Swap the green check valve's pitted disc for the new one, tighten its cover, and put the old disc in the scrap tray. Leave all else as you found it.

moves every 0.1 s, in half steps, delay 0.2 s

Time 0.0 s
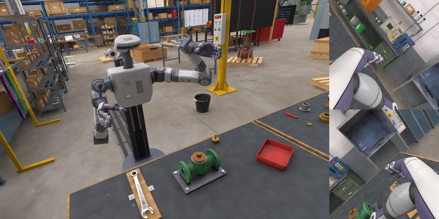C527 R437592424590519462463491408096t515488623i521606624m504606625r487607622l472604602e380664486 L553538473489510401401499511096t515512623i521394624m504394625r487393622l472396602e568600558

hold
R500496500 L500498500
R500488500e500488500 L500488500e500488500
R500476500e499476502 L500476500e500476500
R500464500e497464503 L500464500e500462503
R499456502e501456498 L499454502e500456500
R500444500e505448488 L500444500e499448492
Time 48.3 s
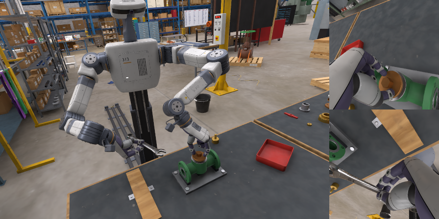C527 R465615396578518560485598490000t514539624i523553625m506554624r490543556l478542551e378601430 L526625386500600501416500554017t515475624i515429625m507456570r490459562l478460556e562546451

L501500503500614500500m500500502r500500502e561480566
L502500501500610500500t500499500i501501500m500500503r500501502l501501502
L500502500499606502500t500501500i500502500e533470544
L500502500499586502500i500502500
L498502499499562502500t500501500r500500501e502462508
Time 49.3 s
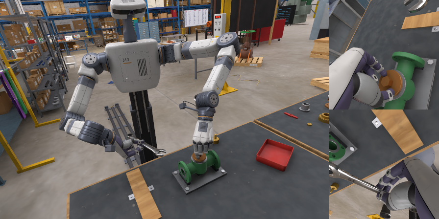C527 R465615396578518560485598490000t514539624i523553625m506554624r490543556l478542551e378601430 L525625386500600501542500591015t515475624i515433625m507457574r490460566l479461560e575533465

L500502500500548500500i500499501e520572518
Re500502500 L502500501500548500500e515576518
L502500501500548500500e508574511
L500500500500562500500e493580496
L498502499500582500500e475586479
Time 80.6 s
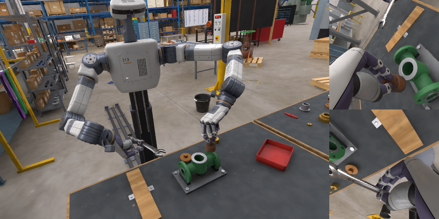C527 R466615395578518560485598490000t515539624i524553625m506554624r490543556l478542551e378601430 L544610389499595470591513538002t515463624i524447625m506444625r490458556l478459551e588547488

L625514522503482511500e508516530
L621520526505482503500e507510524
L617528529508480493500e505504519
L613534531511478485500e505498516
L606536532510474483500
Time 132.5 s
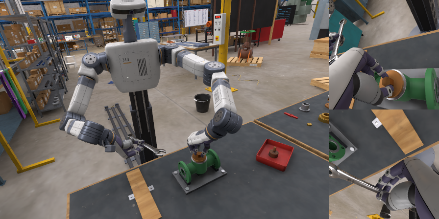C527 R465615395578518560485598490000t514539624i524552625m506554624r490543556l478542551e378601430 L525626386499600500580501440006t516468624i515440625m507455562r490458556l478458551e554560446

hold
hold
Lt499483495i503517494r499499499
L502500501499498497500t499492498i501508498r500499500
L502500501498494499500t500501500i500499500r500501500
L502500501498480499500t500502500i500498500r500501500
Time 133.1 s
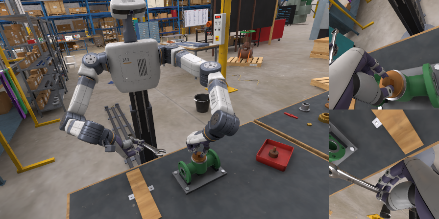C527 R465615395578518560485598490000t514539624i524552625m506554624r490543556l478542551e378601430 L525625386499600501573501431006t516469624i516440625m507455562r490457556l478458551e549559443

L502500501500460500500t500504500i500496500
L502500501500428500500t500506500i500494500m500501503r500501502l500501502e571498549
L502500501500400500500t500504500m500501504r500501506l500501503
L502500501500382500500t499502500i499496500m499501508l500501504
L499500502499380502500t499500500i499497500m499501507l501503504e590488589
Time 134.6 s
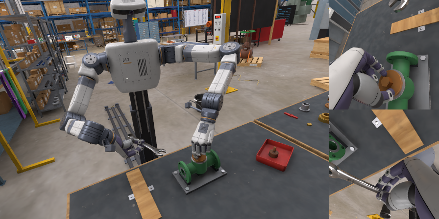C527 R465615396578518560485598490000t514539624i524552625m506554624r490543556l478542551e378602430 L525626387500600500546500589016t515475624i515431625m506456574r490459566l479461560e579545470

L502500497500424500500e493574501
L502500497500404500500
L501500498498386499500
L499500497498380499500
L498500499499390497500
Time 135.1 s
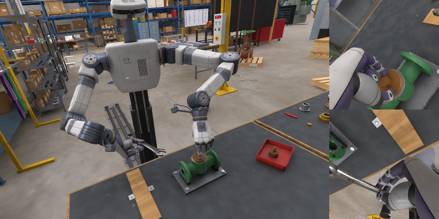C527 R466615396578518560485598490000t514539624i524552625m506554624r490543556l478542551e379602430 L526625386499600501480499598016t515475624i515432625m506456574r490459566l479461560e576559468

L498500499501412498500e444520444
L499500502501444498500
L499500502501474498500
hold
hold
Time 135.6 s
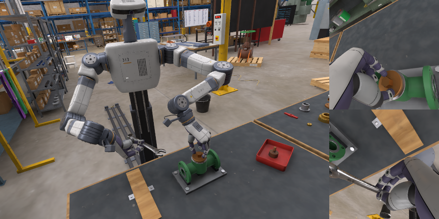C527 R465615395578518560485598490000t514539624i524552625m506554624r490543556l478542551e379602430 L525625386500600499419500559016t515475624i515432625m506456574r490459566l479461560e566564457

hold
Lt500495500i500505500
Rt510545471 L500500500500502500500
L500500500500504500500t500496500i500505500
Lt500496500i500505500
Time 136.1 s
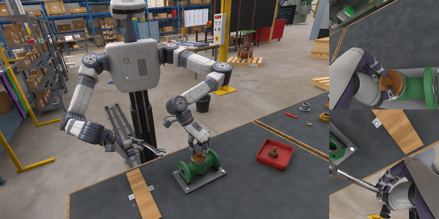C527 R465615395578518560485598490000t515539624i524552625m506554624r490543556l478542551e379602430 L525625386500600500419500558011t515471624i515435626m506456574r490459566l479461560e565564457

L500500500500504500500i500501500
Lt500496500
L500500500500504500500t500497499i501506498
L500500500500506500500t501491497i502514496m500500498r500500498l500499498
L500500500500520500500t501485495i503519494m500500497r500500497l501500497
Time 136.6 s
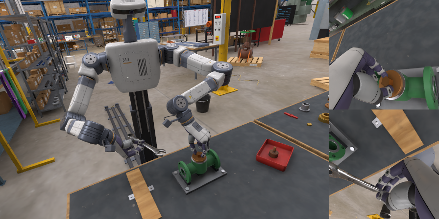C527 R465615396578518560485598490000t515539624i524553625m506554624r490543556l478542551e379602430 L525625386500600500421500561006t515468624i515437626m506456574r490459566l479461560e566564457

L499500502500540500500t501483494i503519493m500500497r500500497l501500497
L499500502502572501500m500500497r500500497l501499497e545480543
L499500502502598501500m500500497r500500497l501500498
L499500502499612502500i503519493m500500497r500500497l500500498e554470563
L499500502499612502500m500500497r500500497l500500498
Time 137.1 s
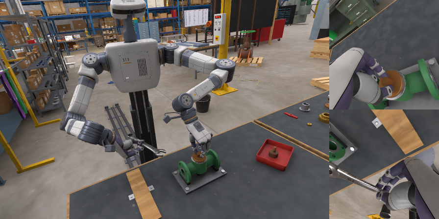C527 R465615395578518560485598490000t515539624i524553625m506554624r490543556l478542551e379602430 L526626386501600501456499590005t516467624i515439625m507456570r490459561l479460555e574561465

L499500502499598502500e529462534
L499500502499582502500m500500497r500499498l500499498
L499500502502574501500
L499500502502570501500m500500497r500499498
L500500500500568500500
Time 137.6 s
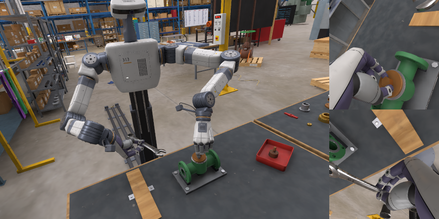C527 R465615395578518560485598490000t515539624i524553625m506554624r490543556l478542551e378601430 L525626386500600501534499594005t516467624i515439625m507456566r490459558l479460552e580553473

L500500500499568502500m500499498r499499499l500499499
L499500502500572500500e486544488
L499500502500582500500e476570482
L499500502500592500500
L499500502499604502500
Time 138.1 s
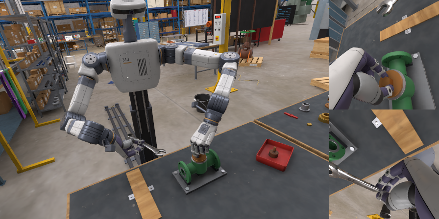C527 R465615396578518560485598490000t515539624i524553625m506554624r490543556l478542551e379602430 L525626386501600501582499558006t516467624i515439625m507455563r490458556l478458551e578560470

L499500502500610500500
L499500502500600500500
L499498502500580500500
L499498502500550500500
hold
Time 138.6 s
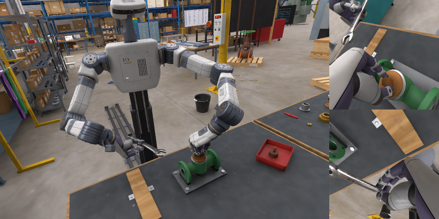C527 R465615395578518560485598490000t515539624i524553625m506554624r490543556l478542551e379602430 L525626386499600500598501479006t516468624i515440625m507455563r490458556l478458551e563566455

L501498503499506497500
Lt497482494r500499499
hold
Lt498488496i502512496r500499500
Lt500497499i501503499r500501500
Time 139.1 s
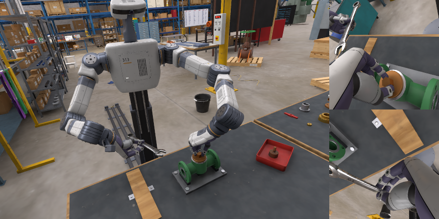C527 R466615395578518560485598490000t515539624i524553625m506554624r490543556l478542551e379602430 L525626386500600500595500470007t517469624i515439625m507455563r490457556l478458551e561565453

Lt500502500i500499500
L500496500t500503500i500497500
R504500505 L500494500t500505500i500494500m500500501r500500501l500500501
R519504515499504497500 L500492500t499505500i500493500m500502504r500502503l500501504
R534510528498506495500 L502490501t498503500i499496500m500503505r500501506l500501503
R547512540498508492500 L502486501m500502507r500501504l501502505
R552512547499510493500 L502480501m499500506l500500503e505482498
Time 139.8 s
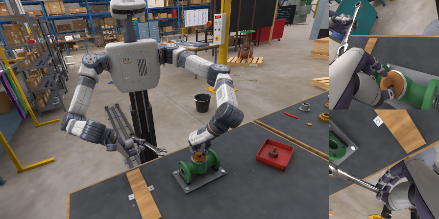C527 R469616398580517558487599490000t515539624i524553625m506554624r490543556l478542551e379604432 L525624386500600500595500470016t517475624i515431625m507457567r490460559l478459554e561565453

R558512553502510492500 L500474500m499499504r500500502l500500503e505480496
R562510553503510490500 L502466501m500499503r500500502
R560510548507510492500 L506456501496498503500r500500502
R557510541509510496500 L520450502491492504500r500500502l501500501
R553510536509512500500e523514515 L537460503479480509500r500500502
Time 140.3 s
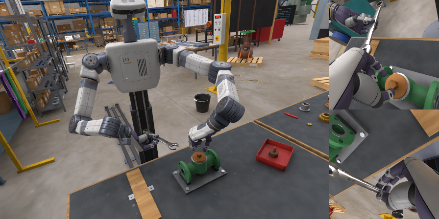C527 R484618410585510551493599493000t515539624i524553625m506554624r490543556l478542551e384611440 L526617386500600499595500470016t516475624i515431625m507457573r490460563l478460558e563561454

R547510531509510500500e521512512 L551480508471470511500r500500502l501501501
R539508524507510499500 L554496510464462514500
R530508519506508501500 L548504508462460518500
R516502512 L539508504465458522500
L530508500470460520500
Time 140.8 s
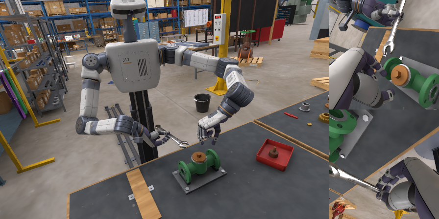C527 R495621417589507544492600500000t515539624i524553625m506554624r490543556l478542551e389615443 L537612386493596474600505495016t515475624i515431625m507457573r490460566l479461559e579562473

R498500499 L525506496475464520500
L520502493480468519500e517512551
L517502491485472519500e512508536
L513500493489480515500
L507502495493490508500
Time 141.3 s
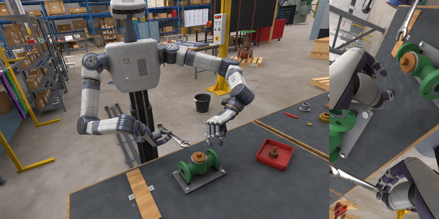C527 R495621417590507544492600501000t515539624i524553625m506554624r490543556l478542551e390615443 L542612385489588454596522520016t515475624i515431625m507457573r490460566l479461559e585566487

hold
hold
hold
R502508492501494498500
R506516485501490498500
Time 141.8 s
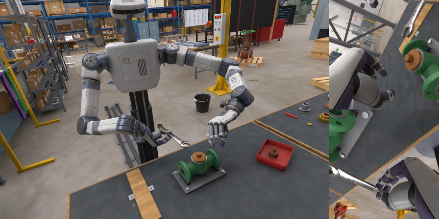C527 R495621417590507544492600501000t515539624i524553625m506554624r490543556l478542551e390615443 L543613384488585449593528525016t515475624i515431625m507457573r490460566l479461559e586567491

R509522480502486497500
R510522478502486497500 L500500500
R513518480
R520512481
R525508484
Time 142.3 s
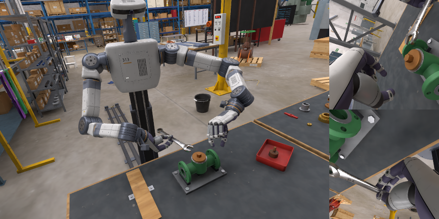C527 R497625413585504552494600502000t515539624i524553625m506554624r490543556l478542551e395613440 L543613384488585449593528525016t515475624i515431625m507457573r490460566l479461559e586567491

R525506484
R523504483
R520504484
R517502486
R516502488
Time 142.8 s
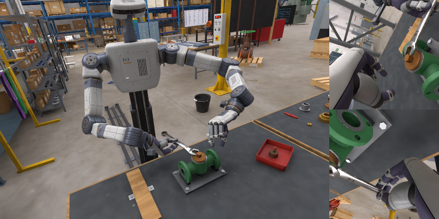C527 R503627409585504552494600502000t515539624i524553625m506554624r490543556l478542551e401611437 L544613384488585449593528525016t515475624i515431625m507457573r490460566l479461559e586567491

R514502492
R511500492t508545471i493475486
hold
hold
R500500500
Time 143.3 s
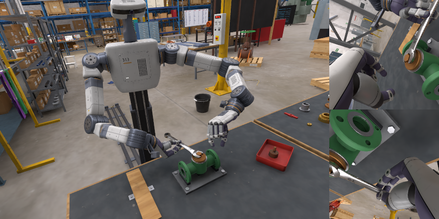C527 R506627406585504552494600502000t514539624i523553625m506554624r490543556l478542551e404610436 L544613384488585449593528525016t515475624i515431625m507457573r490460566l479461559e586567491

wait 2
R507500508500510500500
R515500515500520500500
R519498520500524500500
R520498518500526500500
R522500519500526500500
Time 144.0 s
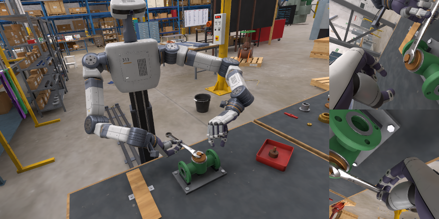C527 R508628408589504545494600502000t514539624i523553625m506554624r490543556l478542551e403613439 L543613384488585449593528525016t515475624i515431625m507457573r490460566l479461559e586567491

R522500517500526500500
R524498518500524500500
R529498518500524500500
R531498518500526500500
R533500519500526500500
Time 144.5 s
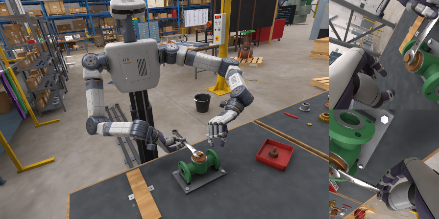C527 R512628411597505524494600504000t514539624i523553625m506554624r490543556l478542551e402618447 L543613384488586449593527525016t515475624i515431625m507457573r490460566l479461559e586567491

R534498517500526500500
R533498514501524498500
R528498511501516498500
hold
hold
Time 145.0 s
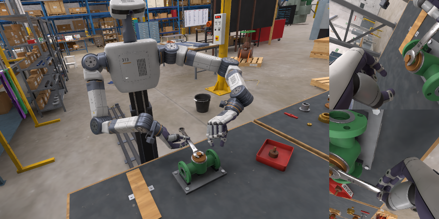C527 R517628413600504503495600505000t514539624i523553625m506554624r490543556l478542551e404621454 L543612384488586449593527525016t515475624i515431625m507457573r490460566l479461559e586567491

hold
R518498505498502499500
R519498506498504499500
R519498506500504500500m499481489
hold
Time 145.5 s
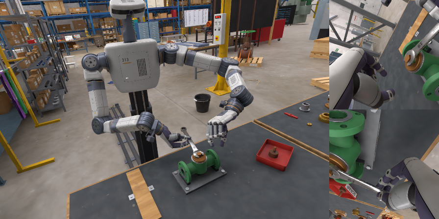C527 R518628413600504499496600505000t514539624i523553625m506554624r490543556l478542551e405622455 L543612384488586449593527525016t515475624i515431625m507457573r490460566l479461559e586567491

hold
hold
R519498504500502500500
R520498505500504500500
R519498504500504500500
hold
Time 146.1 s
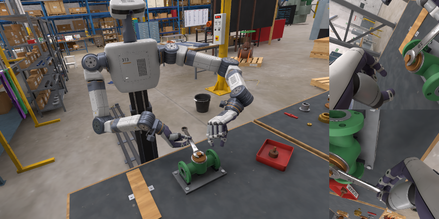C527 R519628413600504497496600505000t514539624i523553625m506554624r490543556l478542551e406622456 L543612384488586449593527525016t515475624i515431625m507457573r490460566l479461559e586567491

R514500503
hold
hold
R517498503500502500500
R520498505500506500500
hold
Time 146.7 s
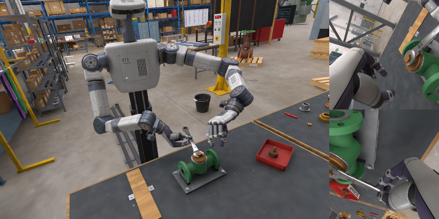C527 R519628413600504495496600505000t514539624i523553625m506554624r490543556l478542551e406622457 L543612384488586449593527525016t515475624i515431625m507457573r490460566l479461559e586567491

hold
hold
R509498500498490499500
R502498497498482499500
R497500496500480500500e488486468
